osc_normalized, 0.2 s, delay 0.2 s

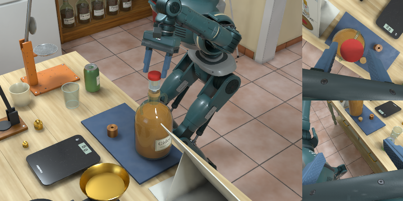R 254 -86 462, 28 77 -57, 96 -24 14, 110. L 505 519 343, 32 21 -92, 54 -84 -1, 54. Base. Camera 1032 1488 1054, -38 -71 -60, -89 46 1

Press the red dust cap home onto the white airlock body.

[0.000, 0.000, 0.000, 0.000, 0.000, 0.000, -1.00, -0.085, -0.057, 0.107, -0.004, 0.003, -0.001, -0.37, 0.000, 0.000, 0.000]
